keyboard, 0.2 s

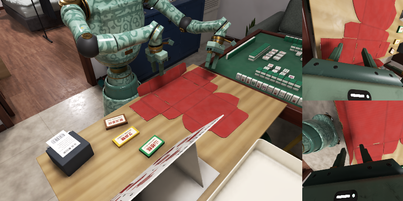R 7 544 865, 5 100 3, 67 -1 -74, 42. L 294 568 935, -26 85 -46, -70 -49 -52, 59. Base. Camera 1442, -3 65 76, 100 5 0

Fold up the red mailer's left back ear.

R> a10 f4 w13 k1 j1 L> d18 f4 s12 k2 e1 j4
